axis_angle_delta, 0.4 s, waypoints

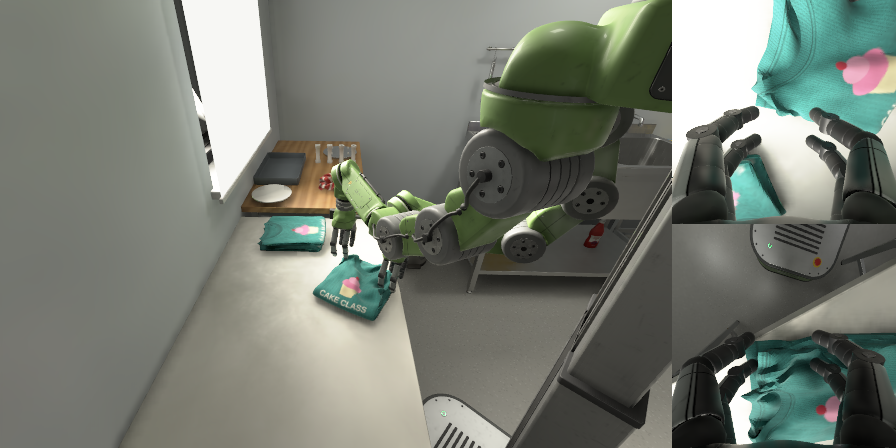R 391 -41 21, -2 8 -100, -28 96 9, 63, tips 18 -40 146, 18 39 147, -18 39 147, -18 -40 146. L 565 -3 76, -2 5 -100, -45 89 6, 55, tips 18 36 147, 18 -36 146, -18 -35 147, -18 35 147. Base. Camera -17 640 711, 59 -61 -53, -72 -70 1

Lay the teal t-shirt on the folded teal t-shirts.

right position: 0.0 0.0 -0.1; rotation: 0.03 1.00 -0.01 0.2; gripper: 6.4; thumb: 0.0 0.0 0.0; index: 0.0 0.0 0.0; middle: 0.0 0.0 0.1; ring: 0.0 -0.2 0.0
left position: -0.6 0.8 0.2; rotation: 0.13 0.07 -0.99 10.2; gripper: 6.3; thumb: 0.0 0.4 0.0; index: 0.0 -0.4 0.0; middle: 0.0 -0.4 0.0; ring: 0.0 0.4 0.0
base: 0.0 0.0 0.0
